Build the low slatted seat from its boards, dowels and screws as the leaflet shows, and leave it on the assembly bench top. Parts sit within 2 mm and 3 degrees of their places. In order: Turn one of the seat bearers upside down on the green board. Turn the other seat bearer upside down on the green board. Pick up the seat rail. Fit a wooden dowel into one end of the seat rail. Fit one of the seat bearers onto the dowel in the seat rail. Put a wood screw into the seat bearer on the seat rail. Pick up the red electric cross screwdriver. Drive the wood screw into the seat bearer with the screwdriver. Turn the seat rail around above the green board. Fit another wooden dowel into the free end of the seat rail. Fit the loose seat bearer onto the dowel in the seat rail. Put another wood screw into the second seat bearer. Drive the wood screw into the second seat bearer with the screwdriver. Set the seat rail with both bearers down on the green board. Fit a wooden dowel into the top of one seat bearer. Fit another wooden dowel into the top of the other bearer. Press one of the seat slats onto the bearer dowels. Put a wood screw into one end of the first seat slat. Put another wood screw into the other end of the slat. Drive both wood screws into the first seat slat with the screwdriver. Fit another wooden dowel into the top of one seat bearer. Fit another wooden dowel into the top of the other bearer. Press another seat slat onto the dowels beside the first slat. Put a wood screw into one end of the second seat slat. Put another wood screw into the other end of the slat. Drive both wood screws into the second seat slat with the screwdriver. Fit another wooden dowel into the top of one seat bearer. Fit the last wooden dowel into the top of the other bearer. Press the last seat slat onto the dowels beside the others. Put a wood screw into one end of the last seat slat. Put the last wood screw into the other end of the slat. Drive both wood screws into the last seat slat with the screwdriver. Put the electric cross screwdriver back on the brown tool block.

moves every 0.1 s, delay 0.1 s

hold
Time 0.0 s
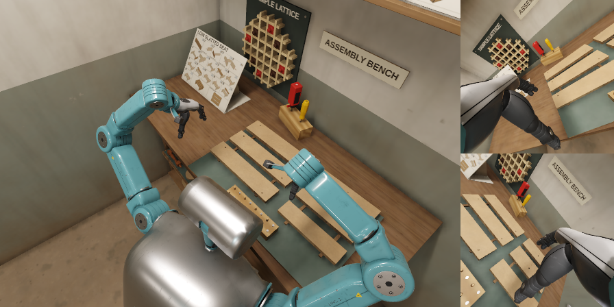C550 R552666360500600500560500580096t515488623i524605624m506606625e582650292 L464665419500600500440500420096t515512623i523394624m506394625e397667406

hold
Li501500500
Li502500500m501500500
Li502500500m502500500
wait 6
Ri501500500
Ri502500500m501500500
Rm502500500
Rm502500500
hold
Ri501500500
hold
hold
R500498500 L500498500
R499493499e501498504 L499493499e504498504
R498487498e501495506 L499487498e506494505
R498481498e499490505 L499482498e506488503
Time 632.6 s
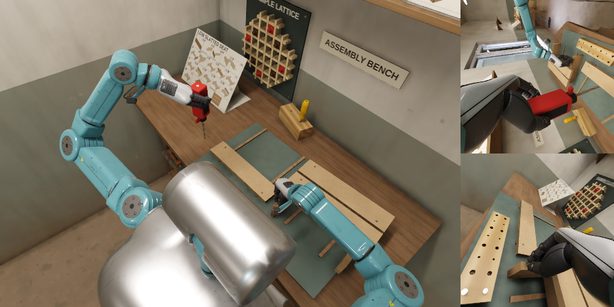C550 R542708369496600503480496598000t515538624i524550626m507553625e593669287 L474625408549561562422500563036t515479624i524428626m506429625e389645378

hold
hold
R500501500t500499501i500503501m500504501
Rt500481503i503520504m501521504
Rt500462501i501542501m501536502
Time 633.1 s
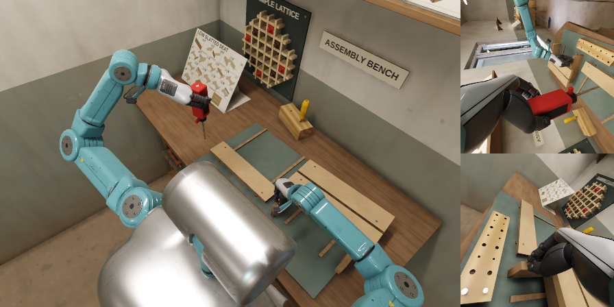C550 R542709369496600503480497598003t515536625i524552626m507555626e593669287 L474625408549561562422500563036t515479624i524428626m506429625e389645377

Rt500460499i500543499m499536500
Ri498529497m499528497
Ri498515496
Ri499506498
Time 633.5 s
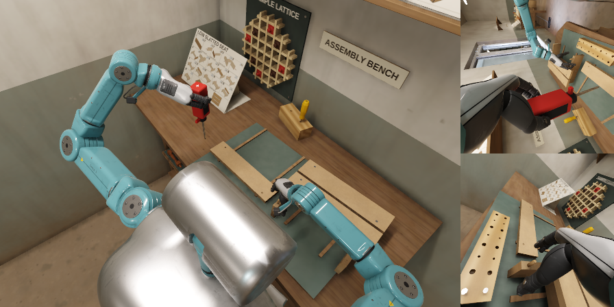C550 R542709369496600503480497598087t515495625i524596627m506597626e593669287 L474625408549561562422500563036t515479624i524428626m506429625e389645378

hold
hold
R500499500
R500497500
R500493500
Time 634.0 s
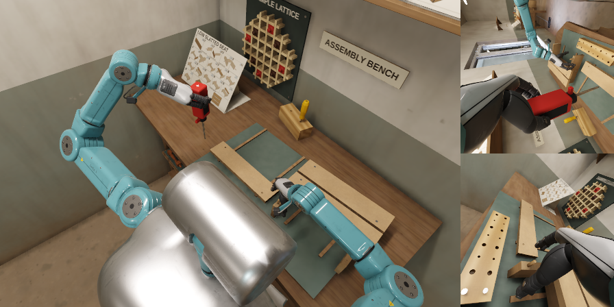C550 R542708370496600503480497598090t515493625i523596627m506601626e593669287 L474625408549561562422500563036t515479624i524428626m506429625e389645378

R500487499
R500481499
R502480501499504500500
R504484502498510500500
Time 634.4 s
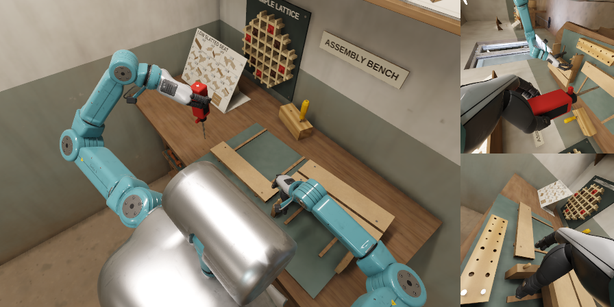C550 R542702369496600503481496598090t515493625i523596627m506601626e594667287 L474625408549561562422500563036t515479624i524428626m506429625e389645378

R507488503498516501500
R510489504497521501500
R514489506496524500500
R518490507496526499500
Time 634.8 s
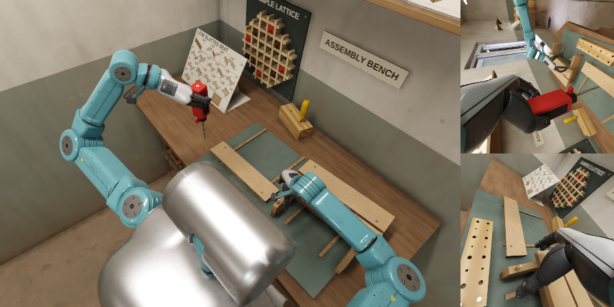C550 R545697371495600500506501600090t515493625i523596627m506601626e593664290 L474625408549561562422500563036t515479624i524428626m506429625e389645378

R520493507496527500500e494488511
R523495507497527500500
R525498508497527499500
R526500508497528498500
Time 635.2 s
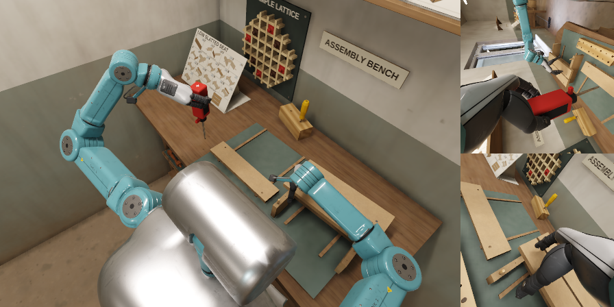C550 R554694374494600496543506590090t515493625i523596627m506601626e590659295 L474625408549561562422500563036t515479624i524428626m506429625e389645378

R526503508498528498500
R527504507499527498500
R528506507500527498500
R527507506500527497500
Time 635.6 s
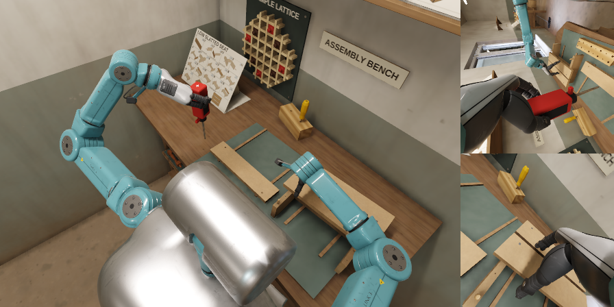C550 R566696377494600496575507566090t515493625i523596627m506601626e586658299 L474625408549561562422500563036t515479624i524428626m506429625e389645378

R525508505501526497500
R522508504501524496500e490498508
R519508503502520496500
R516506502502517497500
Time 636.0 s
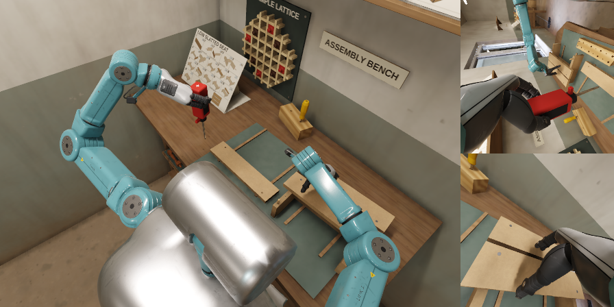C550 R577699379498600499595502531090t515493625i523596627m506601626e581658304 L474625408549561562422500563036t515479624i524428626m506429625e389645378

R511505501501513498500
R505502500
hold
hold
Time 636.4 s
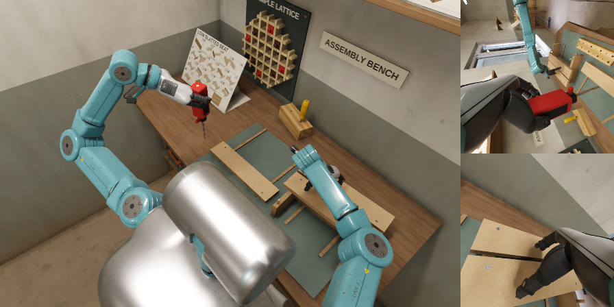C550 R580701380500600500598500520090t515493625i523596627m506601626e579658305 L474625408549561562422500563036t515479624i524428626m506429625e389645378

B500500501
B500501508
B501502521
B501503536
B501503549
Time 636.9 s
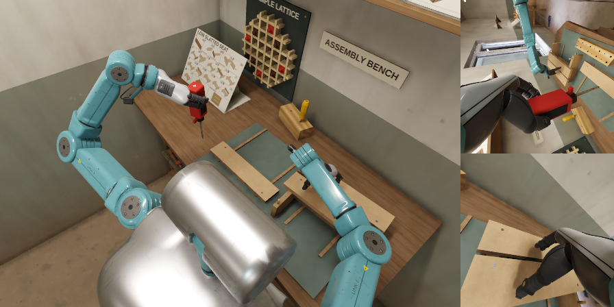C550 R577701383500600500597500523091t515493625i523596627m506601626e578658308 L471625408548561563420500560036t515479624i524428626m506429625e386645375

B501504559
B502505566
B502505571
B502505573
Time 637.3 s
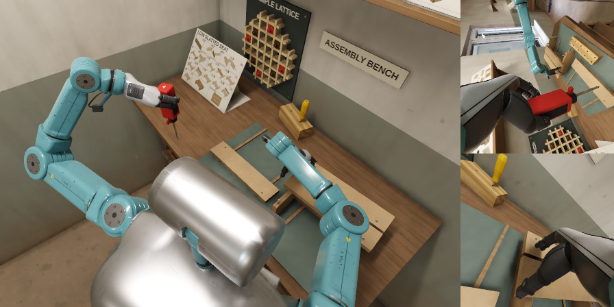C550 R556701399500600500592500539091t515493625i523596627m506601626e569658326 L447625406536561570411500546036t515479624i524428626m506429625e370645360

B502505570
B501504564
B501504556
B501503545
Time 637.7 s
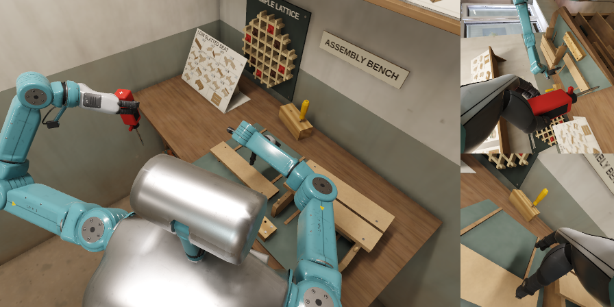C550 R526701415500600500582500558091t515493625i523597627m506601626e555658346 L418625399521561576403500526036t515479624i524428626m506429625e353645336

B501502532
B501501517
hold
hold
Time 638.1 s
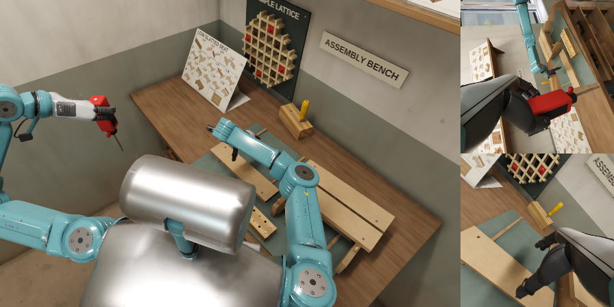C550 R511700420500600500575500566091t515493625i523597627m506601626e547658355 L405625393513561578401500516036t515479624i524428626m506429625e347645324

hold
hold
hold
R500512500
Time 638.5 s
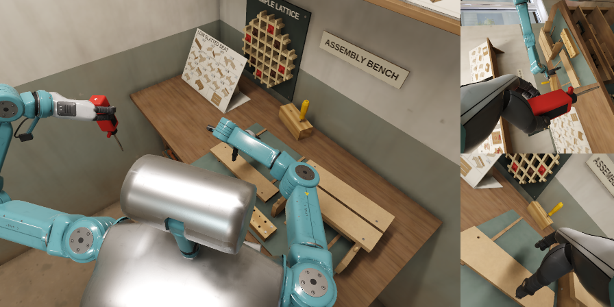C550 R512700420500600500575500566091t515493625i523597627m506601626e547658355 L406625393513561578401500516036t515479624i524428626m506429625e347645324

R500525500
R499533500
R499533500
R499531500
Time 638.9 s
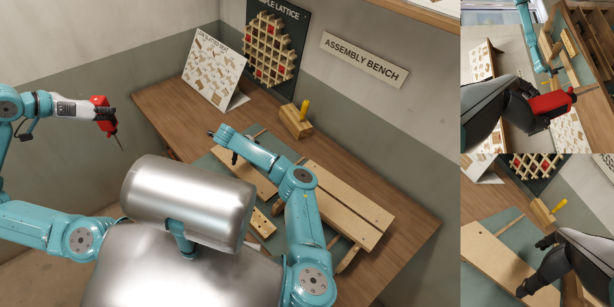C550 R511709420500600500575500566091t515493625i523597627m506601626e547663354 L406625393513561578401500516036t515479624i524428626m506429625e347645324

R499526500
R499515500
hold
hold
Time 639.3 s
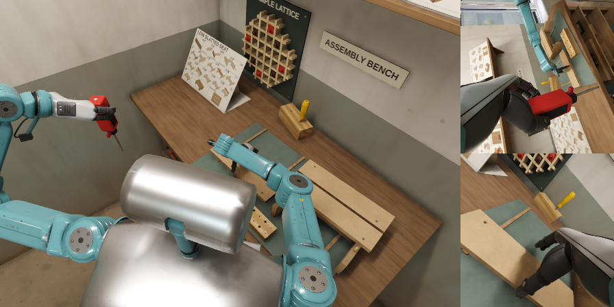C550 R511719420500600500575500566091t515493625i523597627m506601626e545668353 L406625393513561578401500516036t515479624i524428626m506429625e347645324

hold
hold
R500512500e500499500
R500523500e499501499
R500525500e497504499
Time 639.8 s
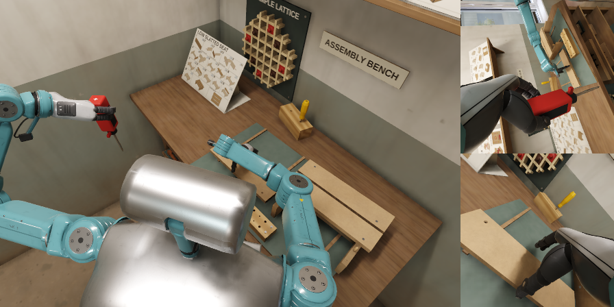C550 R511721420500600500575500566091t515493625i523597627m506601626e545668353 L406625393513561578401500516036t515479624i524428626m506429625e347645324

R500520500
R500512499
hold
hold
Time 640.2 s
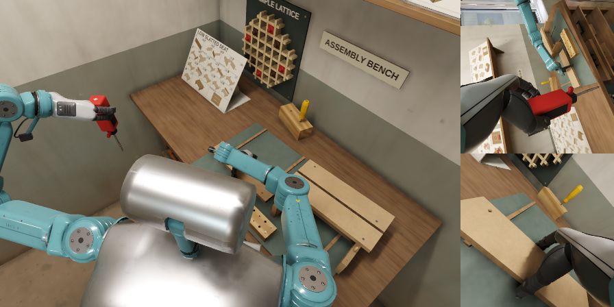C550 R511730420500600500575500566091t515493625i523597627m506601626e544670352 L406625393513561578401500516036t515479624i524428626m506429625e347645324

Ri500504498
Ri501505498
Ri501505497
Ri501505496
R501500500i500502499
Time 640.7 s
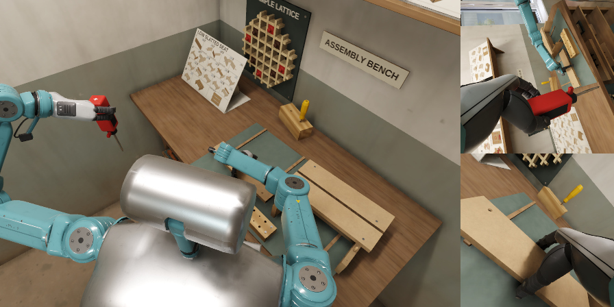C550 R511730420500600500575500566092t515493625i524600626m506601626e544670352 L406625393513561578401500516036t515479624i524428626m506429625e347645324

Ri500500501
hold
hold
Rt500502500i500497500m500498500
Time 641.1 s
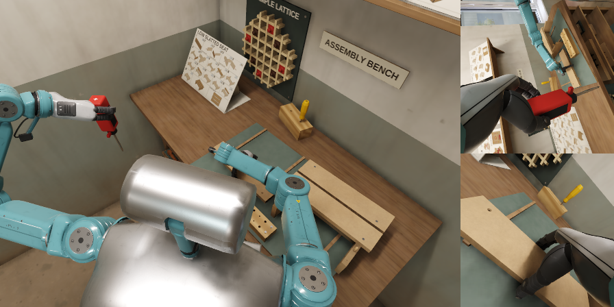C550 R511730420500600500575500566093t515493625i524601626m506601626e544670352 L406625393513561578401500516036t515479624i524428626m506429625e347645324

Rt500504500i500496500m500496500
Ri500496500m500496500
Rt500504500i500496500m500495500
Rt500504500i500497500m500495500
Rt500499500i500497500m500495500
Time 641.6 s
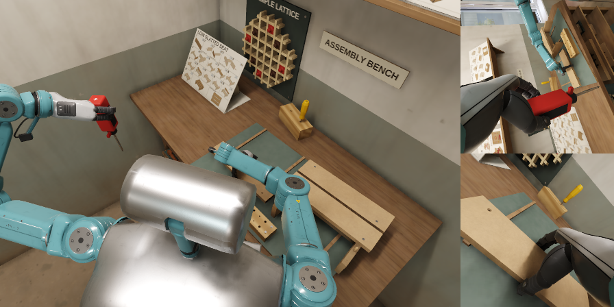C550 R511730420500600500575500566084t515497625i524595626m506596625e544671352 L406625393513561578401500516036t515479624i524428626m506429625e347645324

Ri500497500m500495500
Ri500497500m500495500
Ri500497500m500495500
Ri500497500m500501500
Rt500499500i500497500m500501500
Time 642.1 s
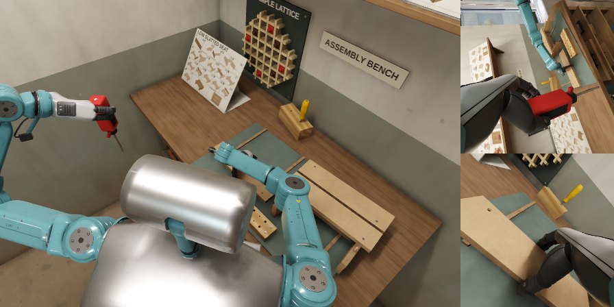C550 R511730420500600500575500566080t515496625i524590626m506591626e544670352 L406625393513561578401500516036t515479624i524428626m506429625e347645324

Rt500501500i500501500m500499500
Rt501516502i499494500m500491499
Rt501532501i499486500m500484498
Rt502542497i499480499m500480496
Rt502540497m499480496
Ri499480499m499479496
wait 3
R500498500
R500490501
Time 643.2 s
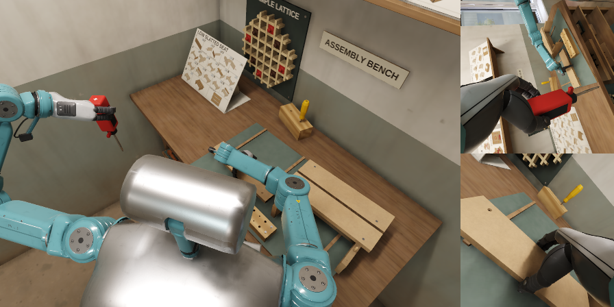C550 R511730420500600500575500566074t515500625i524589626m506589625e544671352 L406625393513561578401500516036t515479624i524428626m506429625e347645324

R499479502
R495467506
R491458509
R491448508500499500500e494469506
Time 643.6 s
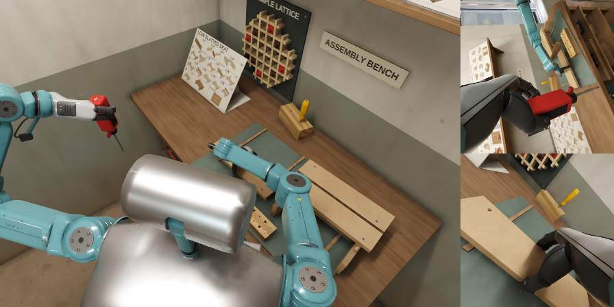C550 R511722421500600500575500566074t515500625i524589626m506589625e544667353 L406625393513561578401500516036t515479624i524428626m506429625e347645324

R496443503501497500500e504461506
R506447494502490500500e526467502
R516458484502483501500e548478495
R527471472501478501500e564488486
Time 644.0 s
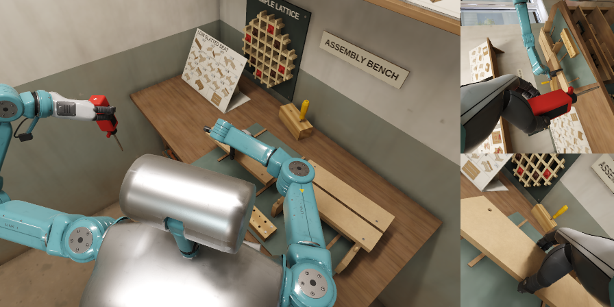C550 R509701422500600501571499570074t515500625i524589626m506589625e547654355 L405625393513561578401500516036t515479624i524428626m506429625e347645324

R534480463500477502500e570494477
R536490459499479501500e565499472
R534498459498482500500e557501469
R530502465498484498500
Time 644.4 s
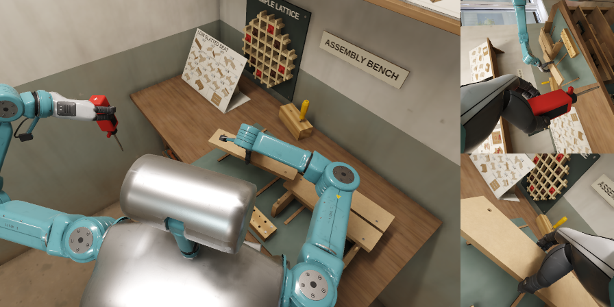C550 R521692409498600503546499589074t515500625i524589626m506589625e574651347 L406625393513561578401500516036t515479624i524428626m506429625e347645324

R524502471498487498500
R514501483498492499500
R505500493
hold
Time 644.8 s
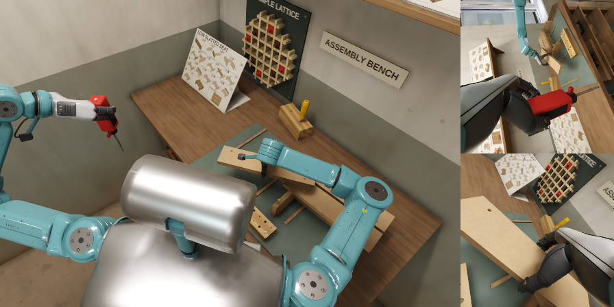C550 R531693397500600501529499596074t515500625i524589626m506589625e588651337 L406625393513561578401500516036t515479624i524428626m506429625e347645324

hold
hold
B499500496
B498501486
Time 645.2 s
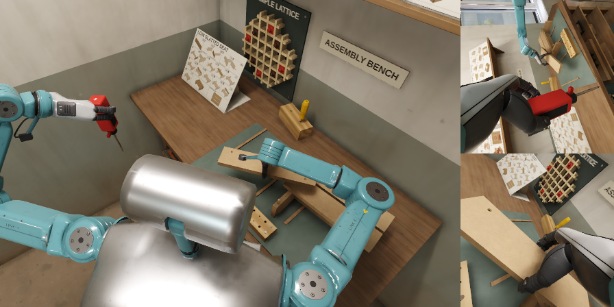C550 R532693397500600500529500596074t515500625i524589626m506589625e589651337 L406625393513561578401500516036t515479624i524428626m506429625e347645324

B496503472
Rt501539496 B494505457
B492506445
B490507437
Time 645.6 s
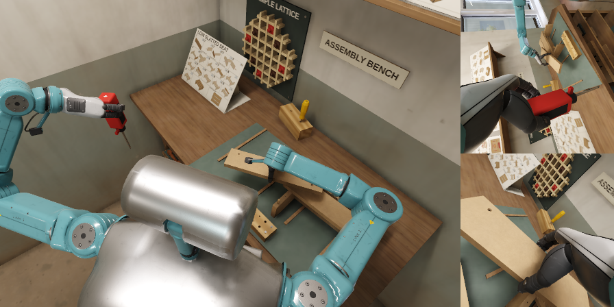C550 R539693391500600500536500593074t515500625i524589626m506589625e591651326 L413625397519561577403500524036t515479624i524428626m506429625e349645333

B489507431
B489508428
B489508428
B490508433
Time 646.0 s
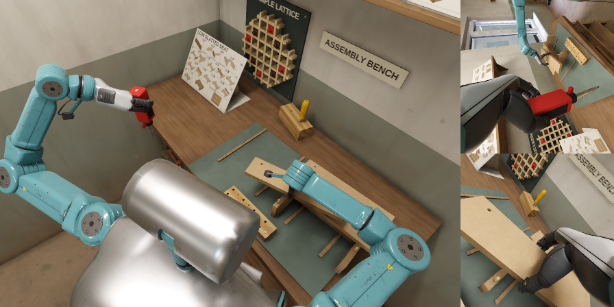C550 R556693372500600500554500584073t515501625i524589626m506589625e594651298 L434625404534561571410500543036t515479624i524428626m506429625e359645354

B491506440
B493505450
B495504463
B497503477
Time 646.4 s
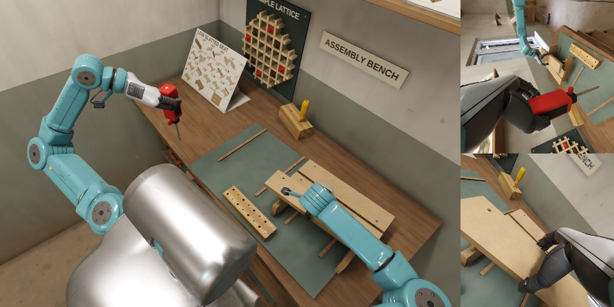C550 R568693352500600500569500573073t515501625i524589626m506589625e592651273 L454625406546561564419500559036t515479624i524428626m506429625e371645372

hold
hold
hold
hold
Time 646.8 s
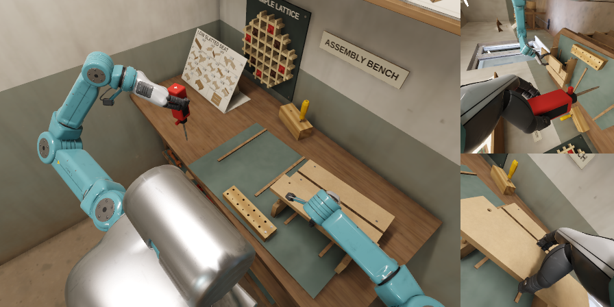C550 R570693348500600500572500570073t515501625i524589626m506589625e591651268 L459625406549561562422500562036t515479624i524428626m506429625e374645375

hold
R500508500
R500517501
R500521501
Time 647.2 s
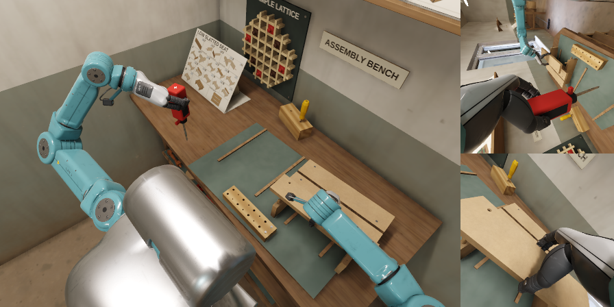C550 R570694348500600500572500570073t515501625i524589626m506589625e591652268 L459625406549561562422500562036t515479624i524428626m506429625e374645375

R500518501
R500514501
R500510501
R500506500
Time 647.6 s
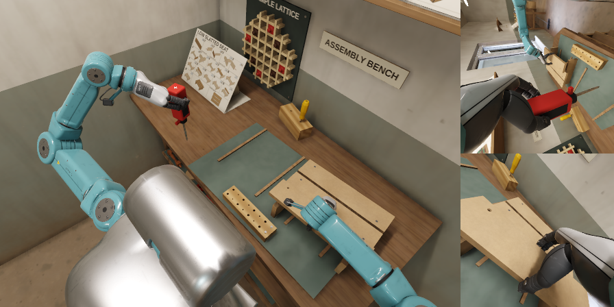C550 R570702349500600500572500570073t515501625i524589626m506589625e590656268 L459625406549561562422500562036t515479624i524428626m506429625e374645375

hold
hold
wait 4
R500499500
R500501500500500499500
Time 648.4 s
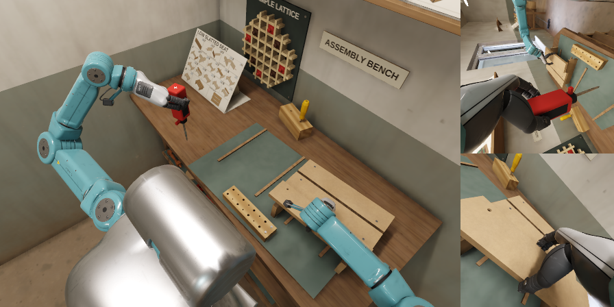C550 R570704349500600500572500570073t515501625i524589626m506589625e590657268 L459625406549561562422500562036t515479624i524428626m506429625e374645375

R499502499
R499502499
R500503500
R500504500
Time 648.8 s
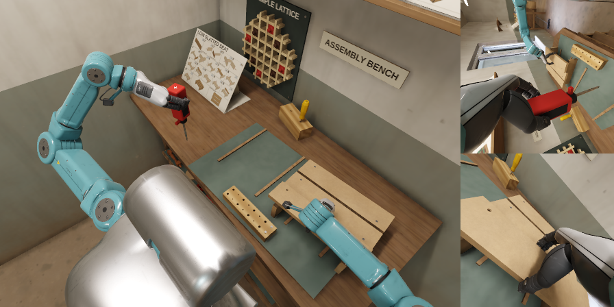C550 R570705349501600500572500570073t515501625i524589626m506589625e590658268 L459625406549561562422500562036t515479624i524428626m506429625e374645375

R500504500
R500506499
R500507500
R500507500
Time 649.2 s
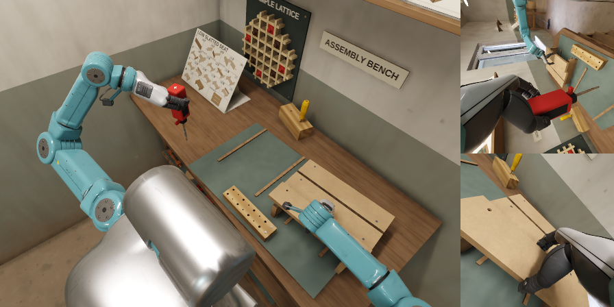C550 R570706349501600500572499570073t514500625i524589626m506589625e590659268 L458625406549561562422500562036t515479624i524428626m506429625e374645375

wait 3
R500504499t501520501i499490500m500490499
R500502499t501500500i500500501m500499500
R500501499t500499500i500501500m500501500
R499500499t500499500i500501500m500501500
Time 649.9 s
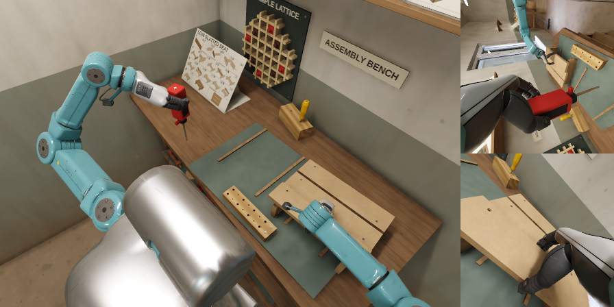C550 R570707349501600500572499570076t514499625i524589626m506589625e590659268 L459625406549561562422500562036t515479624i524428626m506429625e374645375

R499496500t500499501i500502500m500502500
R500491500t500498500i500502500m500502500
R500486500t500498500i500503500m500503500e501490501
R500484499i500504500m500504500e501489501
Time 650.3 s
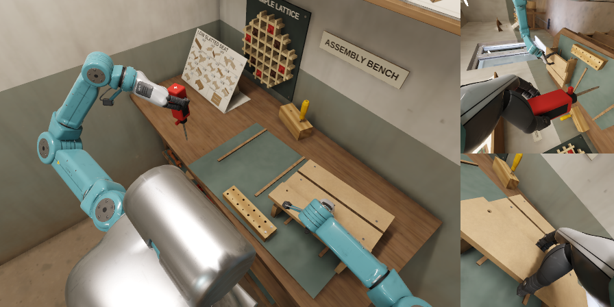C550 R570705349501600500572500570081t514496625i524592626m506592625e590658268 L459625406549561562422500562036t515479624i524428626m506429625e374645375

R500489500i500505500m500506500e501493500
R500496500t501501500m500504500
hold
hold
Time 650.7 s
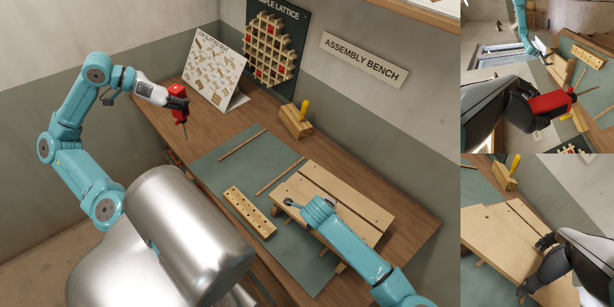C550 R570701349501600500572500570088t515495625i524598626m506598625e590655268 L459625406549561562422500562036t515479624i524428626m506429625e374645375

hold
Rt500499499
hold
hold
hold
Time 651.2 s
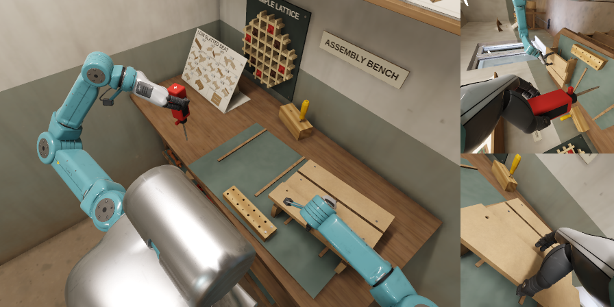C550 R570701349501600500572500570088t515495624i524598626m506598625e590655268 L459625406549561562422500562036t515479624i524428626m506429625e374645375

hold
R495496504500498500500t500507500i500496499m500494500
R491493508500496500500t500512500i500491499m500489500
R488494511500494500500t500513500i500490499m500488500
R486498513500492500500t500513500i500488500m500488500
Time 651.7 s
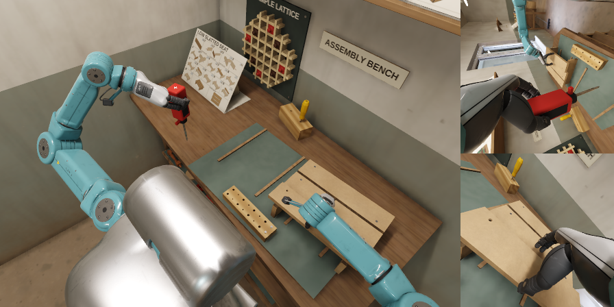C550 R569699350501600500570500572076t515502624i524593625m506592625e590655270 L459625406549561562422500562036t515479624i524428626m506429625e374645375

R485500513500492500500t500512500i500486500m500488500
R484500513500492500500t500511500i500487500m500488500
R484500513500492501500t500510500i500488500m500488500
R485500514501492501500t500509500i500496500m500495500
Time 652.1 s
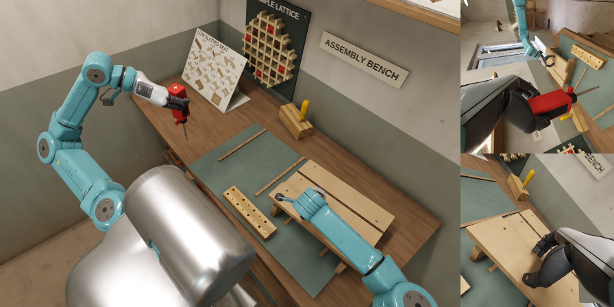C550 R562699356501600500561500579045t515517624i524576625m506577625e588655275 L459625406549561562422500562036t515479624i524428626m506429625e374645375

R485500514501492500500t500502500i500496500m500496500e495497511
R485500513500492500500t500503500i500497500
R485499513500492500500t500503499i500498500m500497499
R485500513500492500500t501516496i499493498m500492497
